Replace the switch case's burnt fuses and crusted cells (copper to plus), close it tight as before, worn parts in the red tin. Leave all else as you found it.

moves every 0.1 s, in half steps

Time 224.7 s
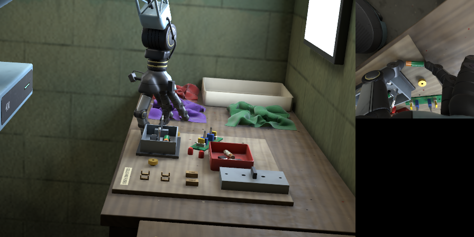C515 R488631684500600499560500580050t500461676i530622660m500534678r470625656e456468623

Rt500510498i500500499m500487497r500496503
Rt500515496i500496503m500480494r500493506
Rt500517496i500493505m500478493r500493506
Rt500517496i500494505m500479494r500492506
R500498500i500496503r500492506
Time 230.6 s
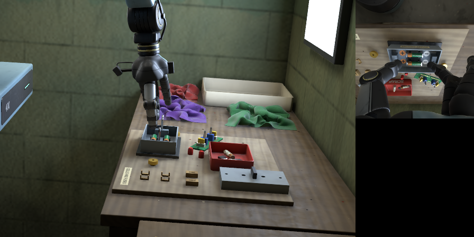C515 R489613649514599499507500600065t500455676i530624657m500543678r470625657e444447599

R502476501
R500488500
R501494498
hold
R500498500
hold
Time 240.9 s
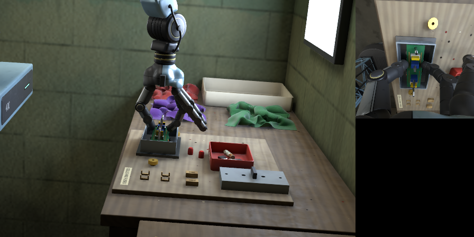C515 R494620655501600498600499495032t500472675i530620661m500526678r470620661e446454613

R500484500i500504496r500504496
R501476498500502500500
R504458495500512500500i500503497r500503497
R509442488500526500500i500503497r500505496
R530444464500538500500i500503497
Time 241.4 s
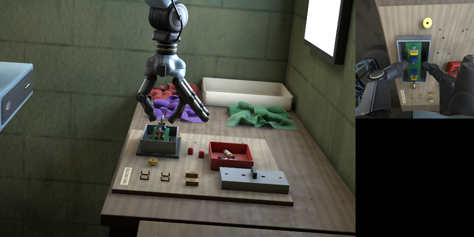C515 R495612654501600498599499486032t500472675i530621661m500526678r470622660e442449609

R554460439500546500500i500503497r500503497
R570480419501552503500i500503497
R574492412501552503500i500503497
R576500408500552500500
R578502409500552500500i500507494
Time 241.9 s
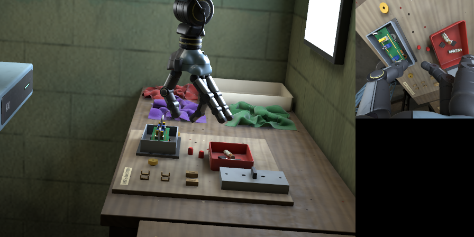C515 R511606634499600499583500445032t500472675i530617663m500526678r470625657e445448601

R577500411500552500500
R577500411500550500500i500508493e536512472
R577502411501550498500i500503497
R575504410501550498500
R575506410501552498500
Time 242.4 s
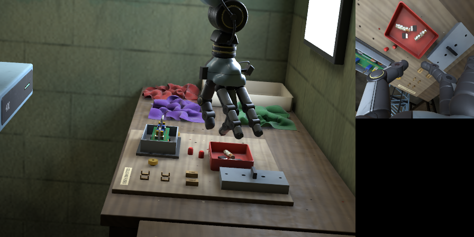C515 R531607611499600500550500413032t500472675i530625657m500526678r470625657e455452595

R574510412500552500500
R574516412500550500500
R571526415499548497500
R556534433499542497500
R539536457499532497500
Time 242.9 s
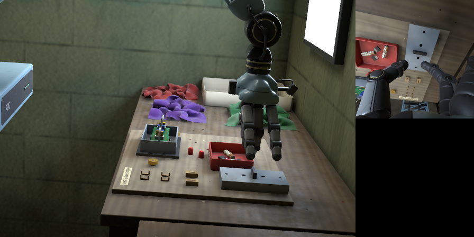C515 R549612590499600500508500400032t500472675i530625657m500526678r470625657e467461591

R519530477501520498500
R508518490501510498500
R501508498
hold
R499502502500500500500
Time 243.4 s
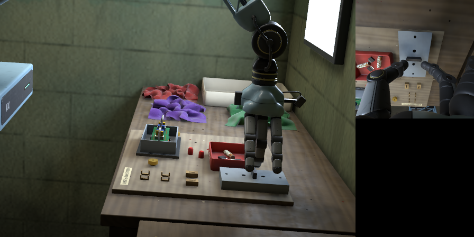C515 R552617587500600500498500400032t500472675i530625657m500526678r470625657e471464591

hold
hold
Rt500496501m500504500
R497504501t500493501m500507500
R497526503t500490501m500510500
R496548505498502499500t500491500m500508500
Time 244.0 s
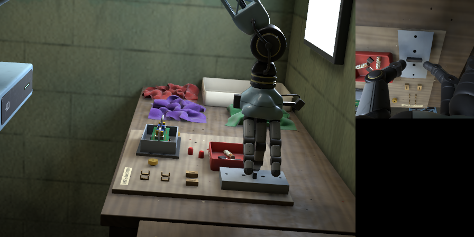C515 R551620588500600500498500400046t500465676i530625657m500534678r470625657e472465591

R499544504
R499522502500500500500
hold
hold
Rm500501500
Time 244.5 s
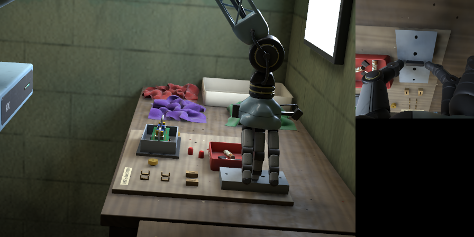C515 R551625588500600500497500400054t500460676i530625657m500537678r470625657e474468593

R500500500
Rt500502500m500498500
Rt500506500m500494500
Rt500509500m500491500
Rt500505500m500495500
Rt500501500m500498500
Rt500509497i500496503m500485495r500496503
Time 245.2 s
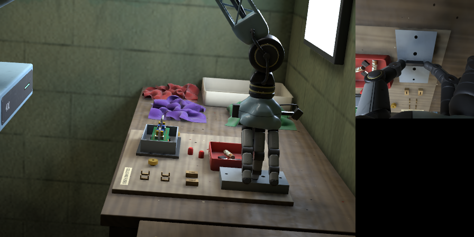C515 R551624588500600500497500400045t500465676i530625657m500533679r470625657e474468593

Rt500518494i500493506m500472490r500493506
Rt500525491i500493506m500463485r500493506
Rt500524492i500492506m500464486r500492506
R500496500t500524492i500492506r500492506
R500490500i500492506m500463485r500492506
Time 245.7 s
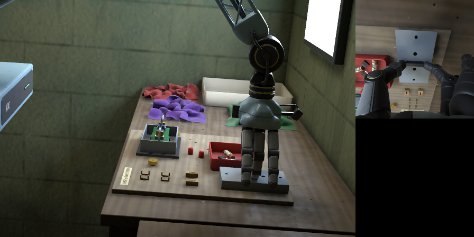C515 R551625588500600500497500400042t500467675i530614665m500531678r470614665e474468593

R500484500i500492505r500492505
R500476500500498500500i500492505r500492505
R497462501500488500500i500492505r500492505
R491444507500476500500i500492505r500492505
R477426523500462500500i500493504r500492504
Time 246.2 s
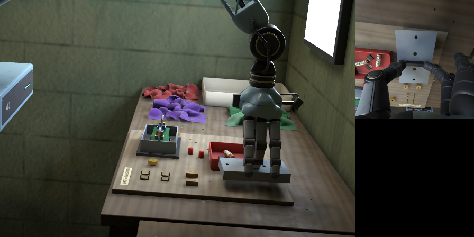C515 R551616588500600500506500400041t500467675i530603673m500531678r470603673e470463591

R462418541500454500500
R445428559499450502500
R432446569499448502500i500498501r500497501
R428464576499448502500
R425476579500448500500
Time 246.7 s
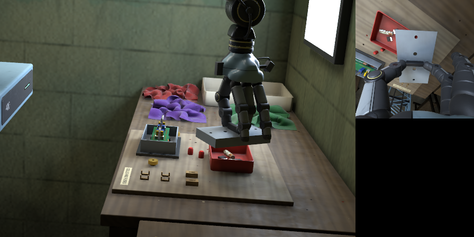C515 R536600604500600500548500412041t500467675i530598676m500531678r470595676e454450591

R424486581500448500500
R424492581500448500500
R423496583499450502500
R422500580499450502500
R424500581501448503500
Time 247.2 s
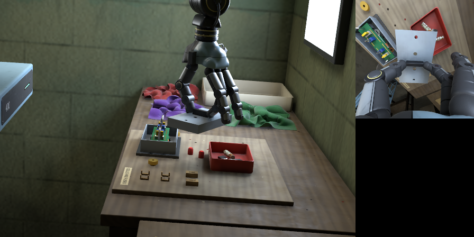C515 R517598625500600499583499444041t500467675i530597676m500531678r470595676e443444594

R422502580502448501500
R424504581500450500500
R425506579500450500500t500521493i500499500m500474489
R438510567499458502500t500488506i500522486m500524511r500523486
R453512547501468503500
